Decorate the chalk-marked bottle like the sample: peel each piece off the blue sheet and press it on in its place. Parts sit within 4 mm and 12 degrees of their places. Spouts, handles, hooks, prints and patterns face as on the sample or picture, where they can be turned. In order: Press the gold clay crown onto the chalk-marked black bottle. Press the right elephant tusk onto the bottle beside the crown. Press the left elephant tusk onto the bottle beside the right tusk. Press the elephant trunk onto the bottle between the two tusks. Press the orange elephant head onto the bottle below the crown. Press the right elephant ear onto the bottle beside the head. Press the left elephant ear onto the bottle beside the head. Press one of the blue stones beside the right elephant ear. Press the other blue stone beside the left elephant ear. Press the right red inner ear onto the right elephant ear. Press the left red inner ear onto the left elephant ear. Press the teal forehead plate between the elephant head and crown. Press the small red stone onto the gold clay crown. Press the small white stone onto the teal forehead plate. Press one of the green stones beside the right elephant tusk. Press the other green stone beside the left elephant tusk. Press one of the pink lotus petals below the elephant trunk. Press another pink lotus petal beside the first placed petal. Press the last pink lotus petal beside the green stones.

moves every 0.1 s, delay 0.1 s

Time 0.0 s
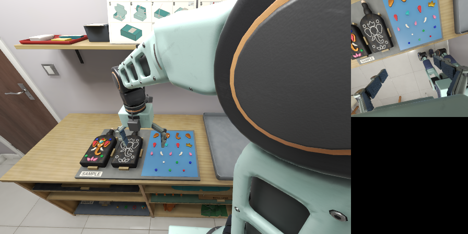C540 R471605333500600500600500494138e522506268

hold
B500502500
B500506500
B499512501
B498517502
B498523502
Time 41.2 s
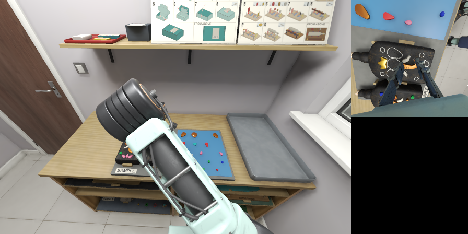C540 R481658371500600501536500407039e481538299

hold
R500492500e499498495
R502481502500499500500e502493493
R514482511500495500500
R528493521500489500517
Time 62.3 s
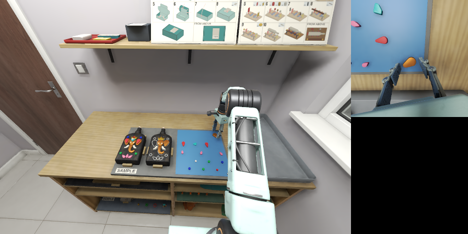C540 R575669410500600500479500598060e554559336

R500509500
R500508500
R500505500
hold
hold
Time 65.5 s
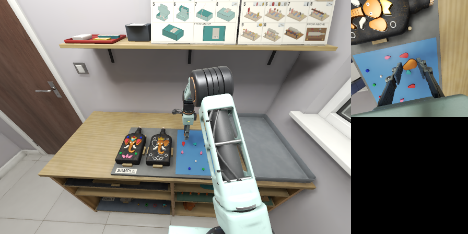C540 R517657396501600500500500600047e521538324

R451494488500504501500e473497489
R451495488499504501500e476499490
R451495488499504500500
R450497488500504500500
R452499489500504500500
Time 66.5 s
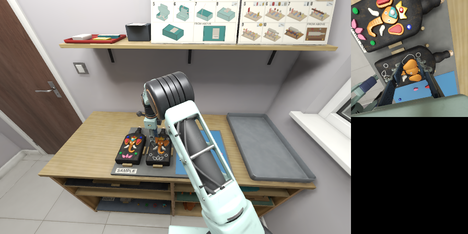C540 R468655384500600500514500599047e497540315

R499503500500500501500
hold
hold
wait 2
R500501500
R500504500
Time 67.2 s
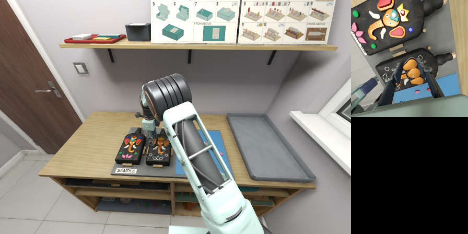C540 R467656384500600500514500599047e496541316

R500508500
R500509500
R500507500
R501505500
hold
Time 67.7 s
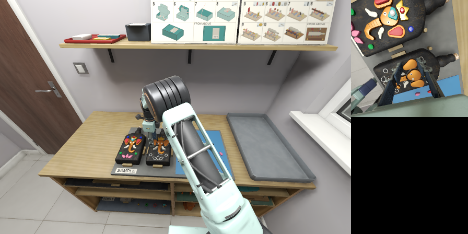C540 R467660384500600500514500599047e496542317

hold
R500501500500500499510
R500501500500500499506
R501501500500500500500
hold
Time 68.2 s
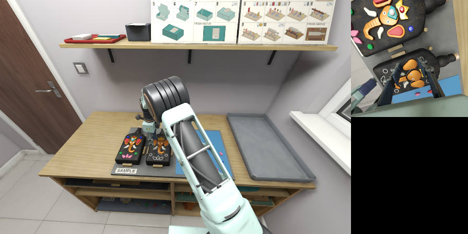C540 R467660384501600500514500599053e495543317

R500499500
R499495500
R500491500500500500471
R500492500
hold
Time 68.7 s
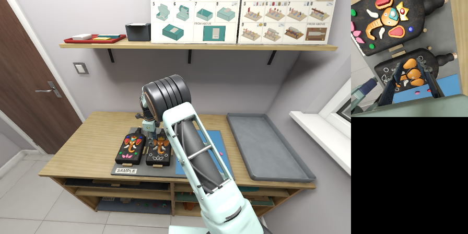C540 R467657384500600500514500599042e496541316

hold
R500501500
R500504500
R500508500
hold
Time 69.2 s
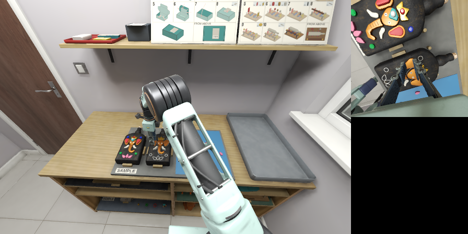C540 R467658384500600500514500599024e496541316

R500505500
hold
hold
R500492500
R502480499499501500500
R513480492500506500500
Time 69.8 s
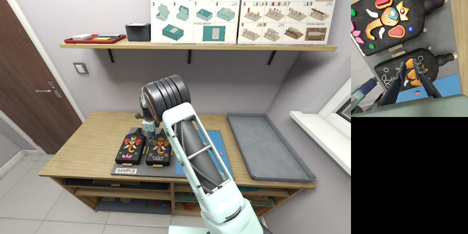C540 R467657384500600500514500599024e496541316

R524490484500513500503
R529499480500521500500e506481484
R530502480500528500500e503484485
R529504480499532500500
R531505481499533499500
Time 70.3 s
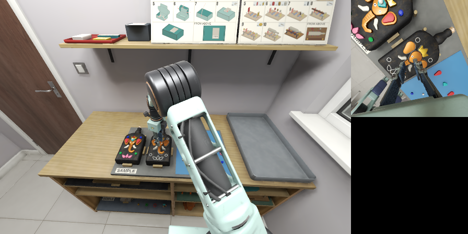C540 R479652376500600501544500590027e500531308

R531505481500534499500
R530505480500534499500
R530506480499534500500
R529508481499533500500
R530508481499534499500
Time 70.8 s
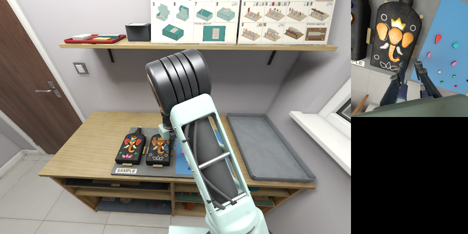C540 R496655366500600500589500546027e502525303

R530508481500534499500e498497493
R530509481500534499500
R529510481500533500500
R529511482499533500500
R528513483499533499500
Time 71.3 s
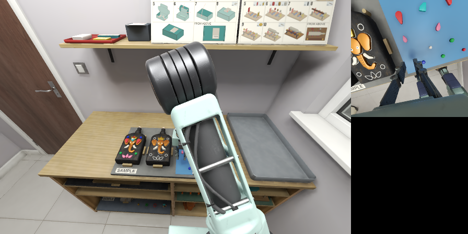C540 R512660355500600501598501483027e504523300

R523515485500528499500
R517515488500522499500
R510511493500514500500
R503507498500507500500
R500503500
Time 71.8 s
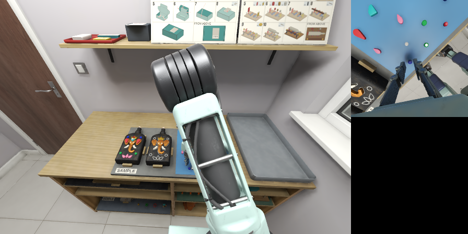C540 R523667348500600500580500440027e505524303

R500501500
hold
hold
hold
R500504501
R501508501
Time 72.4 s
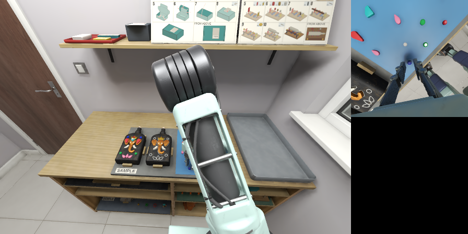C540 R523668348500600500578500438027e505525304

R501510500
R500510500
R500508500
R500504500
R500502500
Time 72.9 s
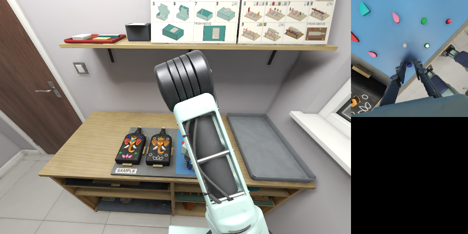C540 R523673348500600500579500438027e505528307

hold
hold
R500501500500501500497
R500500500500501500492
hold
hold
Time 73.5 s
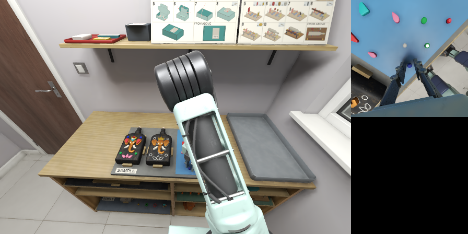C540 R523673348500600500578500438027e505528307

hold
hold
hold
R500500500500500500490
hold
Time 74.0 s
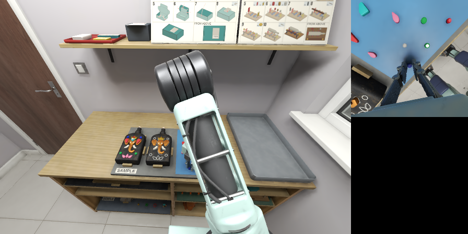C540 R523673348500600500578500437018e505528307

hold
hold
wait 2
R500496500
R498491502
R493486508
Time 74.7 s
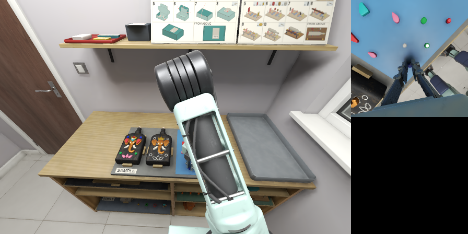C540 R523672348500600500578500437014e505527307

R488484516
R483483525e484504495
R479482530e483507498
R476483533e485509500
R475485533500500500500
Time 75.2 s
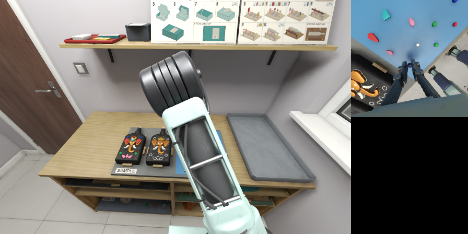C540 R516664358500600500578500437014e499528303

R475486534
R475488534
R475489535
R474490535
R475493535
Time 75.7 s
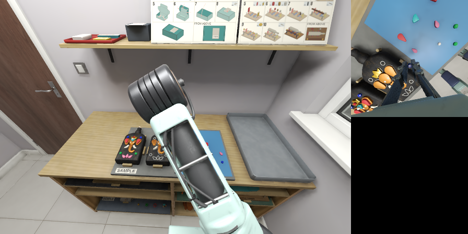C540 R502656377501600500578499437014e493535307

R476496534
R480502528500500501500
R485506520
R492507511501500501500
R497505504
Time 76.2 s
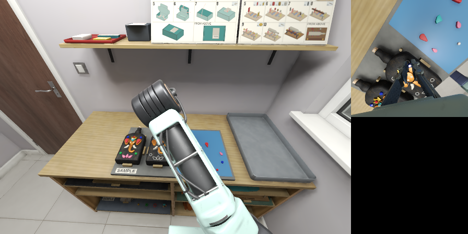C540 R490655393501600499578499437014e490546315

hold
R500501500
hold
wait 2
R501502499
R501504499
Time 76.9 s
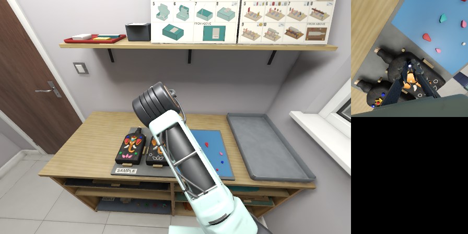C540 R490656394500600500578500437014e490547316

R500507499
R500509500
R500507500
R500504500
hold
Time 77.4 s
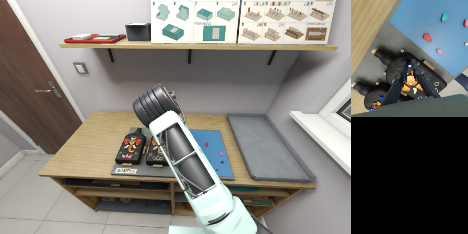C540 R490660394500600500578500437014e489548317

hold
R500501500500500500510
R500501500500500500505
hold
hold
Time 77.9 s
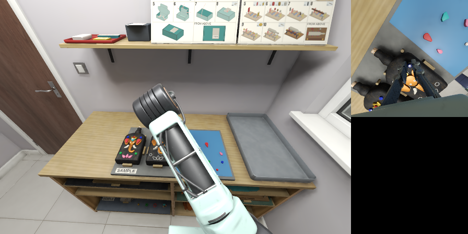C540 R490660394500600500578500437019e489549317

R500497500
R500492500e498497497
R500491500500500500481e498497497
R500495500e500499499
hold
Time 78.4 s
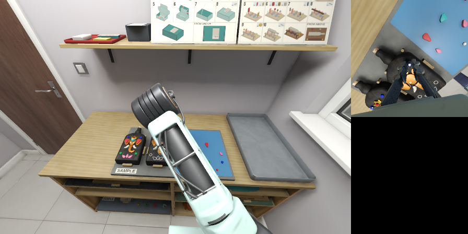C540 R490657394500600500578500437013e489548316

hold
R500503500
R500508500
R500509500
hold
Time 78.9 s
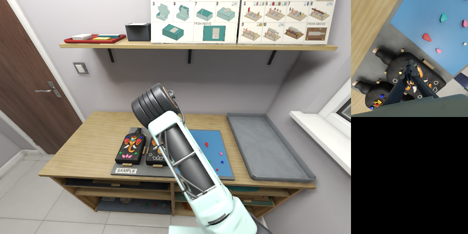C540 R490658394500600500578500437000e489548316

hold
R500491500
R502479499500499500500
R516481493500496500500
R532492486500492500527
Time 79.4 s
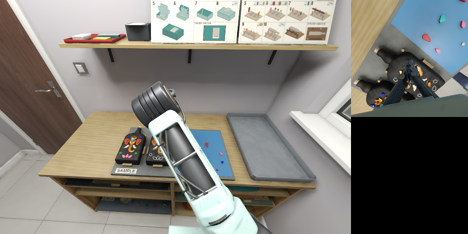C540 R490654394500600500578500438000e490546315

R542501483500487500500
R544504481500484500500e519482497
R545506480500481500500e520484498
R545506481500480500500
R545506481500480500500
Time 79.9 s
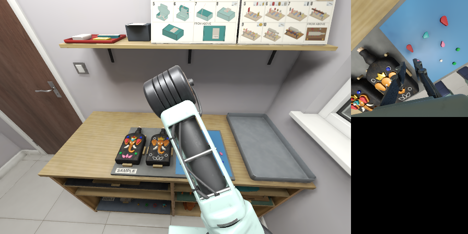C540 R511654384500600501591500460027e500535313

R545507481499480500500
R545508481499479499500
R545508481500479499500
R544508480500480500500
R544508481500480500500
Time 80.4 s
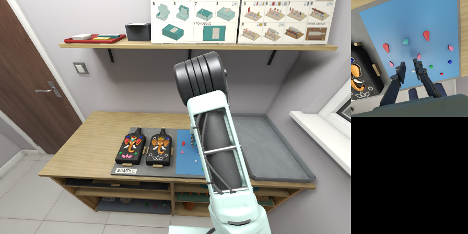C540 R536658374500600500600500497027e515529313

R545510481500479500500
R545510481500479500500e529498503
R544510481500480500500
R541511483500481500500
R534511486500483499500
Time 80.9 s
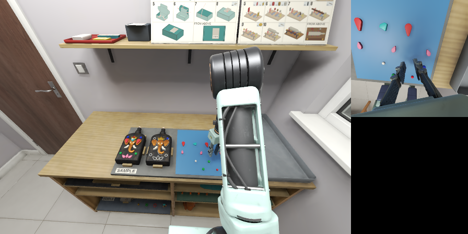C540 R560664363499600500594501535027e532527315

R524510489500486499500
R513507494500491500500
R506504497500496500500
R502502500
hold
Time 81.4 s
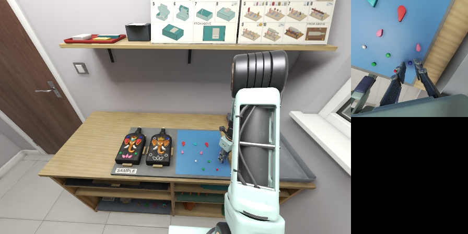C540 R572668358500600500584500555027e543528316

hold
hold
hold
R500504500
R500508501
R500510501
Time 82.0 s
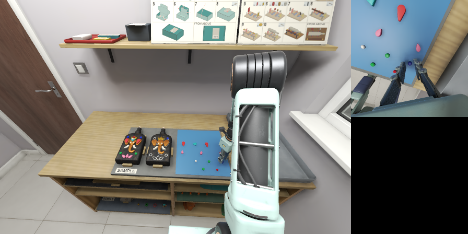C540 R572670358500600500584500555027e543528317

R500510500
R501507500
R501505500
hold
hold
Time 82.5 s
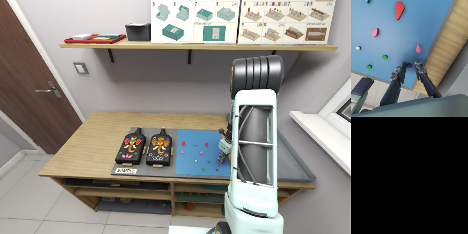C540 R573673359500600500584500555027e544531319

R499501499500499500497
R499500499
R499500500500500501493
hold
hold
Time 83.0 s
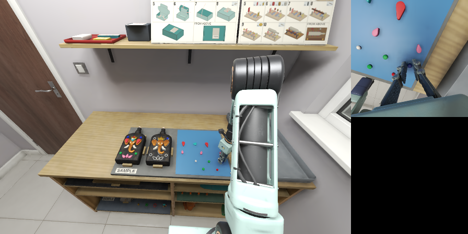C540 R572673358500600500584500555020e544530319

hold
R500500500500500500490
hold
hold
hold
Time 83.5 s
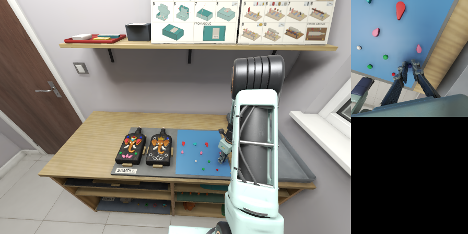C540 R572673358500600500584500555014e544531319

R500500500500500500495
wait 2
R500496500
R497491501
R488488504
R478488507
R466488511499500499500
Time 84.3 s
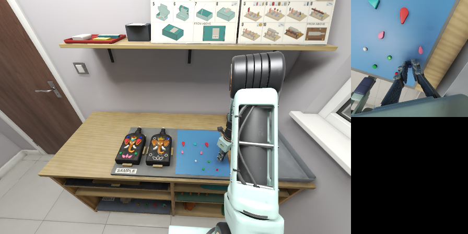C540 R569669360500600501584500555014e542529317

R457487515
R453487517e468497495
R452489516e470499495
R453490516e473500496
R452490517e475501497
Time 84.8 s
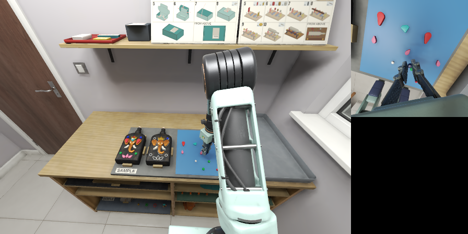C540 R545662368501600500584499555014e527527314

R452491516e476503497
R452492516e477505498
R452492516e478506499
R452493516e478507499
R452494516
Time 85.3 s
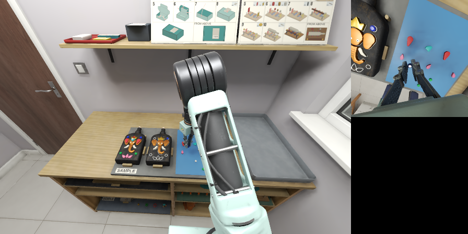C540 R518658377501600500584500555014e513529313

R451493517
R451494517
R452495517
R451496517
R452497516500500501500
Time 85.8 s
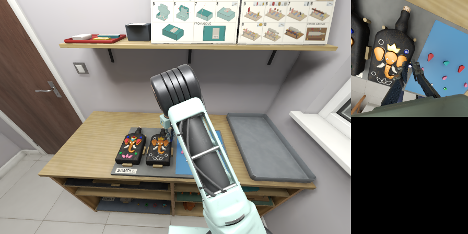C540 R492654386501600500584499555014e501535314

R454499516
R456501515e481524507
R465504512e483522506
R474506509
R487506505
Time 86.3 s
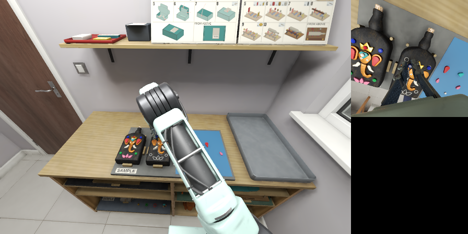C540 R469655394501600499584500555014e491548317

R495505502
R499502501
R500501500
hold
hold
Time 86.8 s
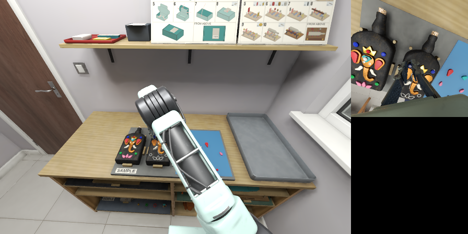C540 R466656395500600500584500555014e490551319

hold
R500502501
R500504501
R500507500
R501508500
R501507500
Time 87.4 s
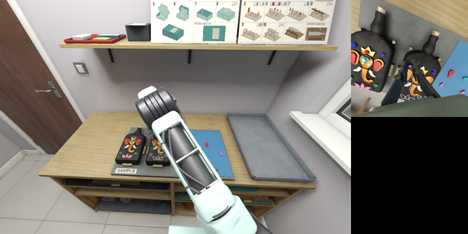C540 R466659395500600500584500555014e489552319

R500504500
hold
hold
R500501500500500500510
R500501500500500500505
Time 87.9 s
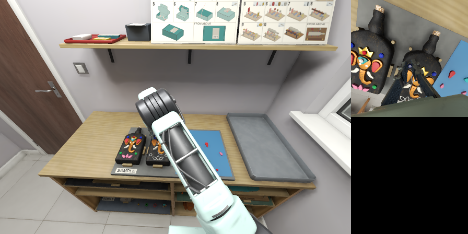C540 R467660395500600500584500555014e489552320

hold
R500501500
R500497500
R500492500
R500491500500500500481
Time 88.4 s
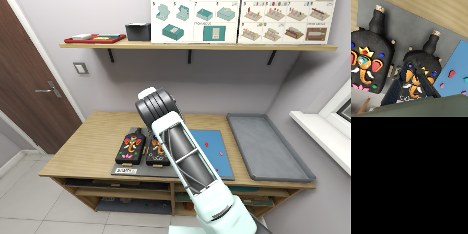C540 R467659395500600500584500555019e489552319

R500495500
hold
hold
R500503500
R500508500
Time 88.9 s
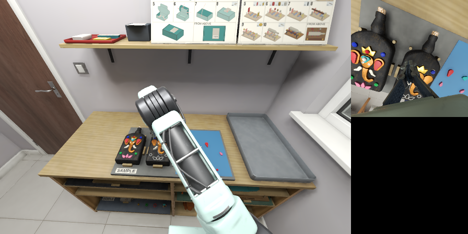C540 R466657395500600500584500555000e490551319

R500508500
R500504500
hold
hold
R500491500
R503479500
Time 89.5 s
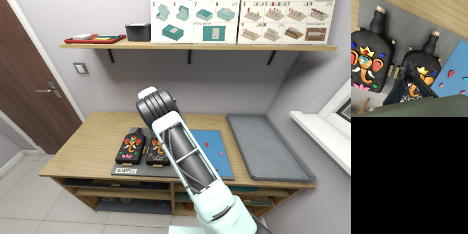C540 R466659395500600500584500555000e489552319

R518479499500497500500
R535490498500493500540
R545499498500489500540
R548502498500486500540
R550503498500484500540e523487503
